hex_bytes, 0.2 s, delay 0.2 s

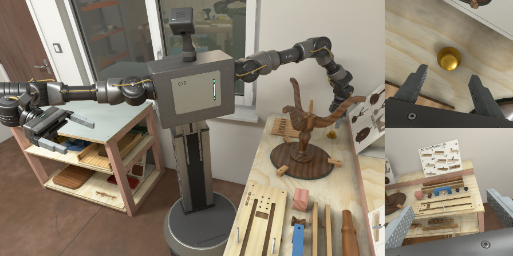R -353 357 578, 90 34 -26, -29 3 -96, 110. L 764 815 1254, 0 100 0, -16 0 -99, 64. Base. Camera 907, -5 53 85, 100 9 0

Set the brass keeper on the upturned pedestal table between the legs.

8008008008008008000007F78058FB8008008006BE800800800
